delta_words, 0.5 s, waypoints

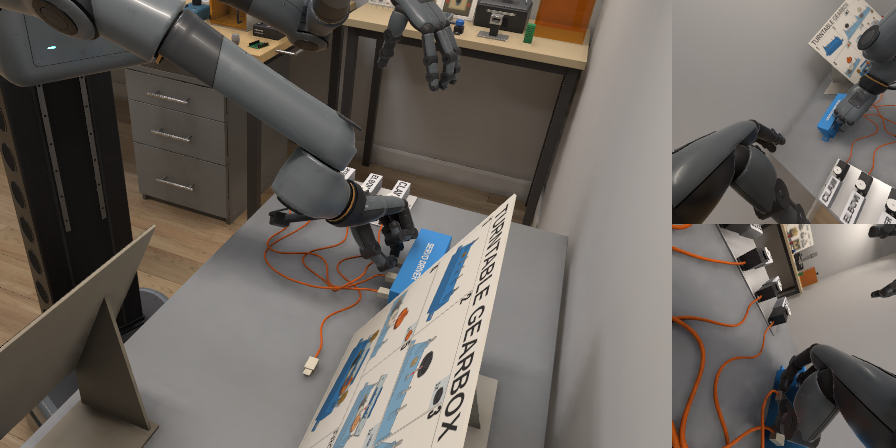R 136 534 725, 53 82 -20, 51 -12 85, 0, tips 15 33 108, 25 55 110, 6 45 63, -13 42 56. L 148 319 961, 0 100 0, -71 0 71, 96, tips 17 13 122, 29 -106 123, 6 -107 125, -18 -107 121. Base. Camera 564, 4 55 84, 100 -8 0

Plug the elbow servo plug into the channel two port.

R right 6 near 4 tipnear 1 cw 1 close 1t505523487i498479484m500500500r500500501 L right 0 B500500500
